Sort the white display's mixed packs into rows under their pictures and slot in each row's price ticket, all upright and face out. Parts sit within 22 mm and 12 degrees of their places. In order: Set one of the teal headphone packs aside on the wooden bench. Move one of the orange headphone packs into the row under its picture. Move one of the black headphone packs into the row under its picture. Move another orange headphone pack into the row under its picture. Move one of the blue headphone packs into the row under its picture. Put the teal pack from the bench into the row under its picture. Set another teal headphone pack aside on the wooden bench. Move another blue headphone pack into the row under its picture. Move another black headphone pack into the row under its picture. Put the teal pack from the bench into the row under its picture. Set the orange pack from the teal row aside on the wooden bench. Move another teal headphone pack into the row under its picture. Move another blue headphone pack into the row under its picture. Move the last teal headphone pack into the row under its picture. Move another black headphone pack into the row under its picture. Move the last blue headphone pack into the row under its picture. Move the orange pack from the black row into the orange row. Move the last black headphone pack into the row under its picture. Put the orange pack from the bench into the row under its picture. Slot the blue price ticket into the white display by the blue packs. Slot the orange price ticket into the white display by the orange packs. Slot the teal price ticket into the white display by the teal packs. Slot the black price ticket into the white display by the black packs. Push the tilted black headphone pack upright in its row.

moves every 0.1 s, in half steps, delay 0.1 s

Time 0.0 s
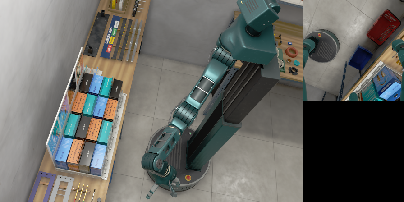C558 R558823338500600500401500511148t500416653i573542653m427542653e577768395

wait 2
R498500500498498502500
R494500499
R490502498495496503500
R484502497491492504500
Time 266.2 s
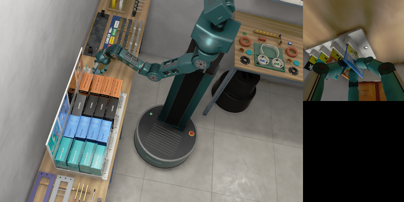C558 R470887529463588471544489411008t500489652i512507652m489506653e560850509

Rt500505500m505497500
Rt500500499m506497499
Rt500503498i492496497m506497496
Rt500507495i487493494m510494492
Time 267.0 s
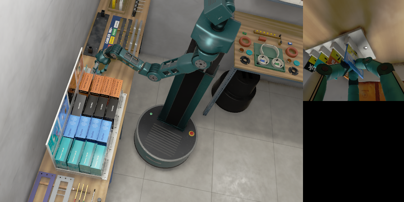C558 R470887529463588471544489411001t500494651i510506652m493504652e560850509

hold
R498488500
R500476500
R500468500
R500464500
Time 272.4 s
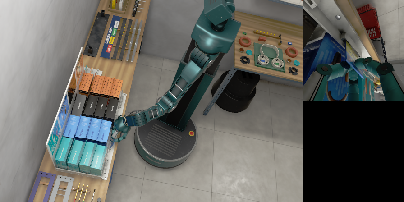C558 R505884412462584461545480413000t500494651i510506652m493504652e579857461

R499504506506500499500
R498504500512500499500
R497504494518500498500
R497504490518500498500
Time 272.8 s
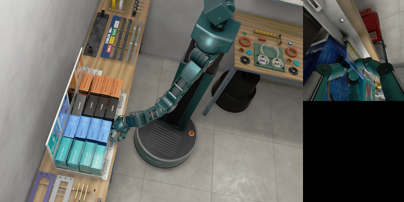C558 R505885413463586466545484412000t500494651i510506652m493504652e578857460

R495504492514500499500
R498500496508500499500
hold
hold
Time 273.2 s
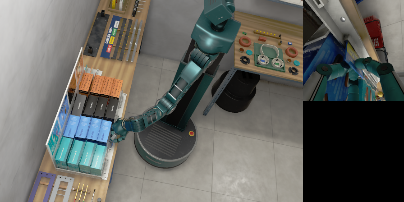C558 R504885412464589473545492411000t500494651i510506652m493504652e576854456

R498500500500500500500
hold
hold
R496500500501500506500
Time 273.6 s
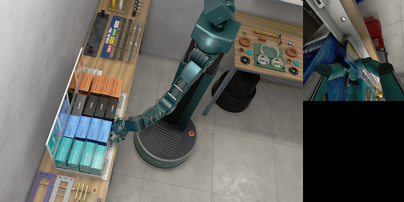C558 R504885412464589473545492411000t500494651i510506652m493504652e576853456

R492502499501500510500
R494510499501500510500
R496516500
R498514500
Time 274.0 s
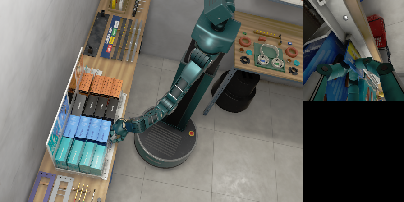C558 R503887412459588474545495411001t500494651i510506652m493504652e577854456

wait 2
Rt500507496i489494494m510494494
Rt500502499i496498498m503498498
R500500500t500499500i501500500m499500500
Rt500499500m499501500
R502500498t500498500i501501500m498501500
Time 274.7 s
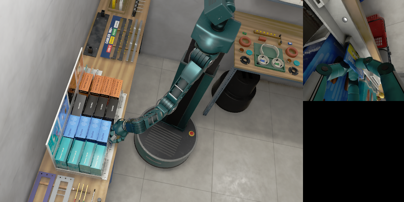C558 R503887412459587474545495411003t500493652i512507652m493504652e578855457

Rt500498500i502501500
Rt500494500i504502500m495503500
Ri504502500m494503500
Rt500495501
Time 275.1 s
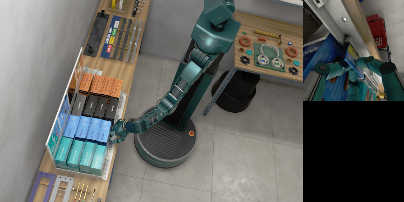C558 R503887411459587474545495411008t500490652i514508652m490506652e578855457

Rt500496501i499500500m498501500
R500498500t500495500i501500500m497502500
R500484502498500500500t500496500
R502468502496500500500
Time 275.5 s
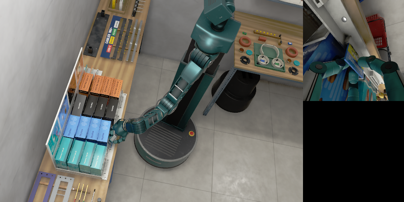C558 R503887411459587474545495411017t500485653i516509652m486508652e578855457

R512460499496500498500t500498500
R522460502495500494500t500499500
R535468527497500492500
R540476561499502492500
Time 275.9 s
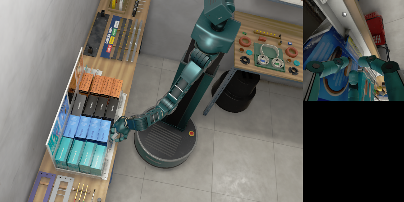C558 R506880411460587471545491411022t500481652i517510652m484509652e578855456

R534488591
R524496608
R518500615
R518500615
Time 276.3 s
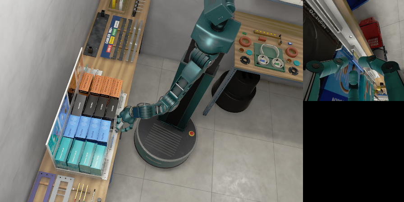C558 R513877428463588471544489411022t500481652i517510652m483510652e583860466

R518502615500500500500
R518502613
R516500613
R516500615
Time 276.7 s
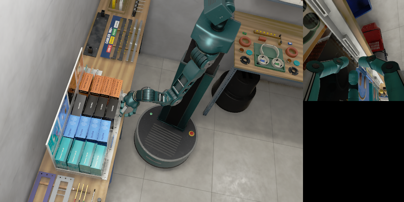C558 R516877453463588470544489411022t500481652i517510652m483510652e590866480

R516500615
R518502615
R518500613
R518500613
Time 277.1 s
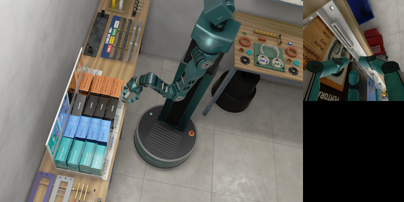C558 R520877477463588470544489411022t500481652i517510652m483510652e597868489

R516500615
R514502615
R502500614
R484500610
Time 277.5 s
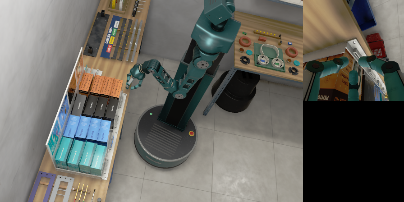C558 R523877498463588470545489411022t500481652i517510652m483510652e601869494

R450498591
R420498569
R398498545
R388500528
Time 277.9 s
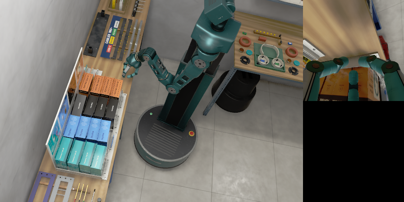C558 R514877520463588470545489411022t500481652i517510652m483510652e590866501

R385498516
R385496514
R385496514
R385498514
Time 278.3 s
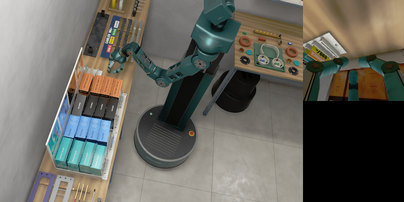C558 R491876526463588470545488411022t500481652i517510652m483510652e572858507

R387502514
R397508511
R424516509
R452524504
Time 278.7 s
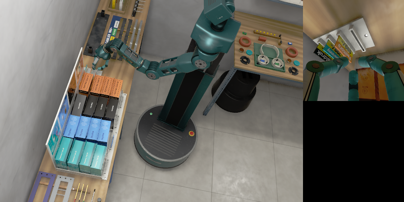C558 R470877529464588470545488411022t500481652i517510652m483510652e555846511

R478518500
hold
hold
hold
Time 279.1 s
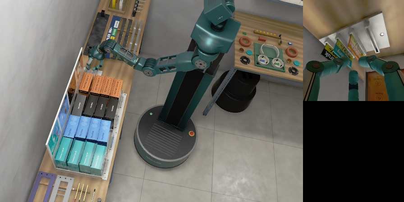C558 R461880530463588471544489411022t500481652i517510652m483510652e551842511

hold
hold
R500514500
R500526500
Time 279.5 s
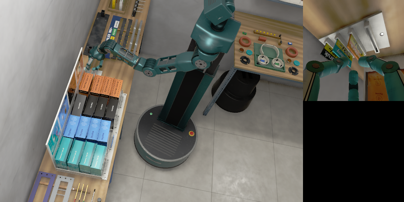C558 R461880530463588471544489411022t500481652i517510652m483510652e552842511

R502534498
R500530498
R500520500
hold
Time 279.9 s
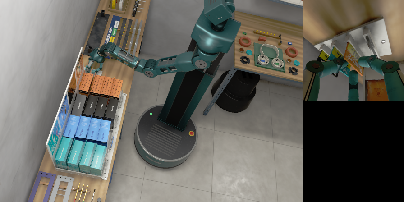C558 R461887530463588471544489411022t500481652i517510652m483510652e553843511

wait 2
Rt500505500i496498500m504498500
hold
Rt500505500i496497500m504498500
Rt500505500i495497500m504497500
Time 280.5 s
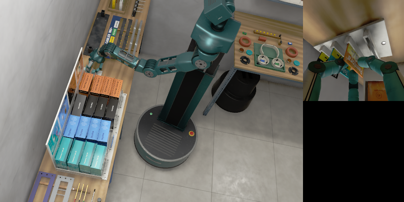C558 R461887530463588471544489411016t500484652i515508653m486508652e553844511

Rt500505500m504498500
Rt500505500i495497500m504497500
Rt500505500i500500499m505497499
Rt500503500i500500499m506497499
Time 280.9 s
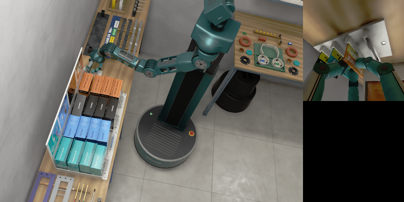C558 R461887530463588471544489411007t500490652i511507653m489506653e553844511

Rt500499500m506497499
Rm505497500
Rt500505498i493496497m505497497
Rt500510496i488493494m510494493
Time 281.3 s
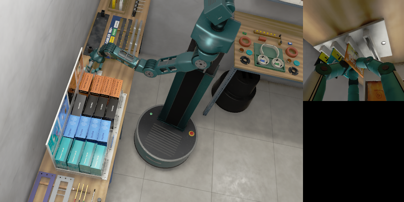C558 R461887530463588471544489411005t500490653i513507653m493504654e553844511

Rt500513494i484491491m513492490
hold
hold
R500490500
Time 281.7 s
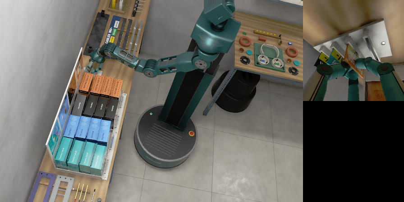C558 R461887530463588471544489411001t500494652i511506652m493504652e553844511

R500478500
R500468500
R498464500
R498466498
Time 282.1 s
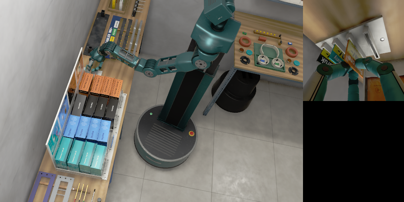C558 R461883530463588471544489411001t500494652i511506652m493504652e552843511

R500472498
R502484500
hold
hold
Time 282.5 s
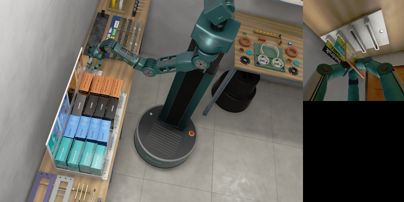C558 R461878530463588471544489411000t500494652i510506652m494504652e551842511

hold
R518500496
R541500492
R571500488
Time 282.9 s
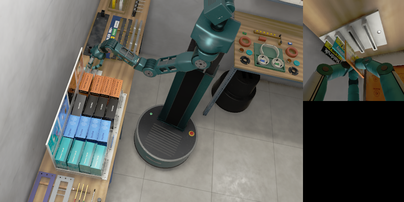C558 R464878529463588471544489411000t500494652i510506652m494504652e552843511

R593500486
R607500484
R613500484
R615502482
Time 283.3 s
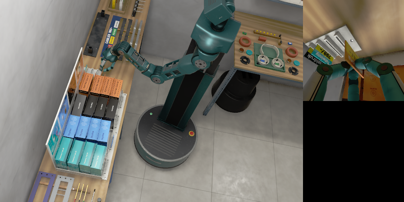C558 R483877527462588471544490411000t500494652i510506652m494504652e565854508

R615502482
R613502482
R613500480
R610500468
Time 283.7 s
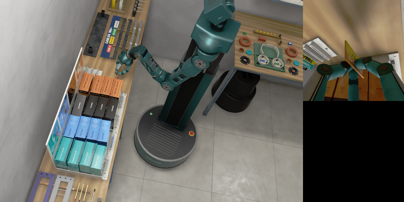C558 R504878523462588471544490411000t500494652i510506652m494504652e583864503

R598502449498500498500
R570504424496500498500
R539504402494498499500
R510502391492498501500
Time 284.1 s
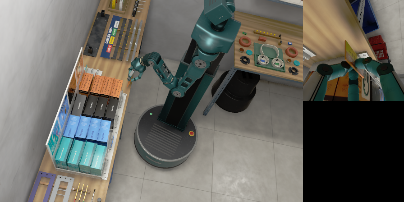C558 R525878510462588470544488411000t500494652i510506652m494504652e600869496

R490504390492500501500
R475508400490500501500
R466512413488498501500
R466512437490498501500
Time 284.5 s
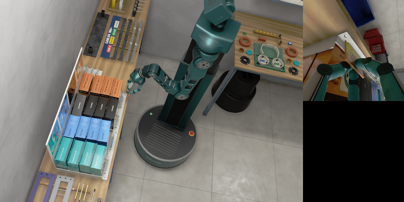C558 R523879490462586466544484411000t500494652i510506652m494504652e604869492

R472512458492500501500
R484508479
hold
hold
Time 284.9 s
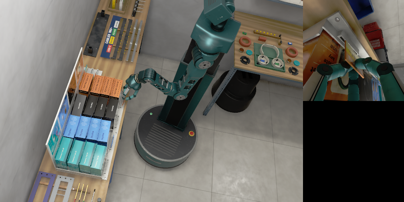C558 R518881480461584461544480413000t500494652i510506652m494504652e601869491

hold
hold
R496502502
R494504503
R494506503
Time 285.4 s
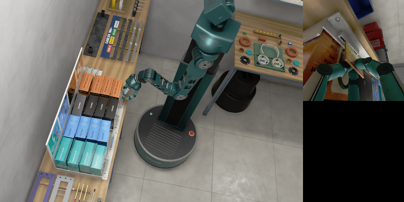C558 R517881480461584461544480413000t500494652i510506652m494504652e600869491

R494508503
R494508503
R494508501
R494506503
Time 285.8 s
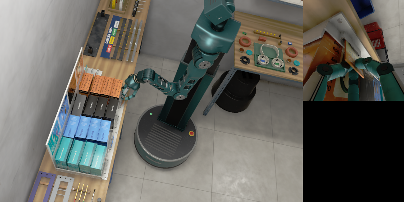C558 R516883481461584461544480413000t500494652i510506652m494504652e600869491

R495506507
R497504508502502500500
R499504506506502499500
R498504500512500499500
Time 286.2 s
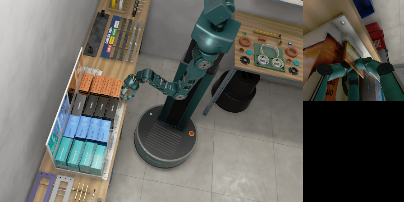C558 R515884482461584461544480412000t500494652i510506652m494504652e600869491

R497504494516500499500
R495504492518500496500
R495504492514500497500
R495502494508500499500
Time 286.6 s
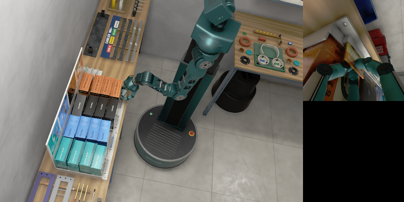C558 R515885481463588470543488411000t500494652i510506652m494504652e599869490

hold
hold
hold
R496500498501498506500
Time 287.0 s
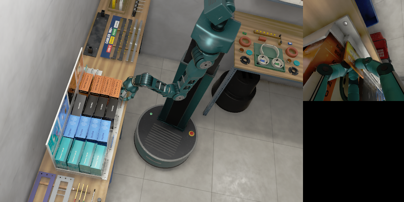C558 R514885481463589474543491410000t500494652i510506652m494504652e598868490

R492504497503498510500
R494510499
R496516498500500504500
R498514498
